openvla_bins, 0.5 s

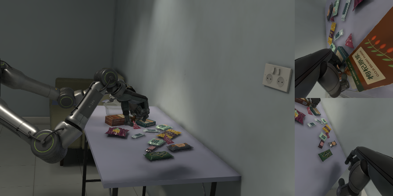R -37 108 1391, 26 96 7, 69 -24 68, 33, tips 18 20 133, 18 92 134, 7 51 88, -12 48 78, -25 46 71. L -65 127 2124, 16 70 70, -73 -39 56, 0, tips 20 -40 128, 22 -63 131, 8 -51 86, -12 -48 77, -26 -46 69. Camera 613, 9 -97 -21

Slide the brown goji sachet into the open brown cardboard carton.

128 128 128 128 128 128 75 128 128 128 128 128 128 128 128 128 128 128 128 128 128 128 116 128 125 121 104 135 0 128 128 128 128 128 128 128 128 128 128 128 128 128 128 128
